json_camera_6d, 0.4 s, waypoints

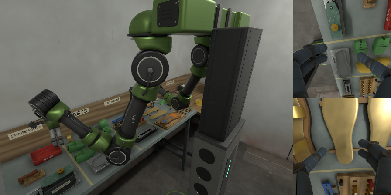R 19 82 1430, 2 93 37, 73 24 -64, 66, tips 0 -42 146, 12 41 147, -12 41 147. L -411 202 683, 2 93 38, -53 -31 79, 56, tips 0 37 135, 12 -36 136, -12 -36 136. Base. Camera 1504, -2 -93 -37
{"right": {"position": [0.019, 0.082, 1.430], "rotation": [0.681, -0.287, 0.674, 0.732, 0.238, -0.638], "gripper": 0.066, "thumb": [0.000, -0.042, 0.146], "index": [0.012, 0.041, 0.147], "middle": [-0.012, 0.041, 0.147]}, "left": {"position": [-0.411, 0.202, 0.683], "rotation": [-0.850, 0.216, -0.480, -0.526, -0.312, 0.791], "gripper": 0.056, "thumb": [0.000, 0.037, 0.135], "index": [0.012, -0.036, 0.136], "middle": [-0.012, -0.036, 0.136]}, "base": [0.000, 0.000, 0.000]}

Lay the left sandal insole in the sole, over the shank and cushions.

{"right": {"position": [0.019, 0.131, 1.447], "rotation": [0.687, -0.279, 0.671, 0.726, 0.245, -0.642], "gripper": 0.067, "thumb": [0.000, -0.042, 0.146], "index": [0.012, 0.042, 0.147], "middle": [-0.012, 0.042, 0.147]}, "left": {"position": [-0.411, 0.202, 0.683], "rotation": [-0.850, 0.216, -0.480, -0.526, -0.313, 0.791], "gripper": 0.056, "thumb": [0.000, 0.037, 0.135], "index": [0.012, -0.036, 0.136], "middle": [-0.012, -0.036, 0.136]}, "base": [0.000, 0.000, 0.000]}
